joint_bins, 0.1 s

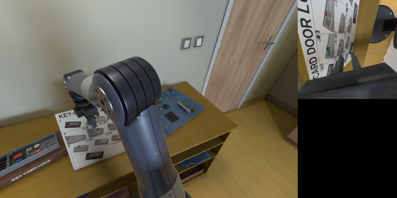R joints -11 28 79 1 74 89, 507 87 241, -1 1 -100, -98 -20 1, 25. Torso joints 478. Base. Camera 13 106 734, 64 -43 -64, -55 -83 0

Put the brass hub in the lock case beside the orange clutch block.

128 128 128 128 128 128 57 128 124 105 128
